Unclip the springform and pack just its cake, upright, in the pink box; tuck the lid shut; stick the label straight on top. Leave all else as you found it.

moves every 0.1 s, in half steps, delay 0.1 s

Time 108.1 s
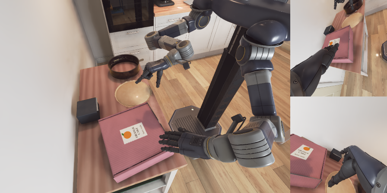C547 R498618382459589479412456482071t515488623i515605624m507544574r490540566l479539559e509603466 L533629301503600498582496443030t556396574i526356597m504346601r482355597l460377585e606618317

R506498502
hold
hold
hold
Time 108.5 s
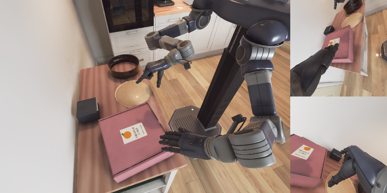C547 R499618382459589479412456481071t515488623i515605624m507544574r490540566l479539559e509603466 L534629301503600498582496443030t556396574i526356597m504347602r482355597l460377585e606618317

hold
hold
hold
hold
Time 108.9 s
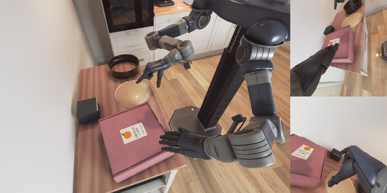C547 R499618382459589479412456481071t515488623i515605624m507544574r490540566l479539559e509603466 L534629301503600498582496443030t556396574i526356597m504347602r482355597l460377585e606618317

hold
hold
hold
hold
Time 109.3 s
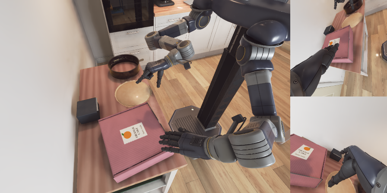C547 R499618382459589479412456481071t515488623i515605624m507544574r490540566l479539559e509603466 L534629301503600498582496443030t556396574i526356597m504347602r482355597l460377585e606618317

done
